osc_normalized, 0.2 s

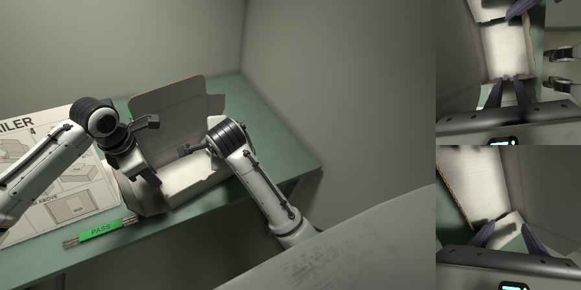R 523 -189 80, 58 -14 -80, 77 -23 60, 75. L 493 7 75, 5 -19 -98, -99 -14 -2, 29. Base. Head -24 50. Camera 137 -30 582, 59 -26 -76, -41 -91 0

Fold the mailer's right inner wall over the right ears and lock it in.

[0.030, -0.015, -0.002, 0.000, 0.000, 0.000, -0.17, 0.000, 0.000, 0.000, 0.000, 0.000, 0.000, 0.51, 0.000, 0.000, 0.000, 0.000, 0.000]
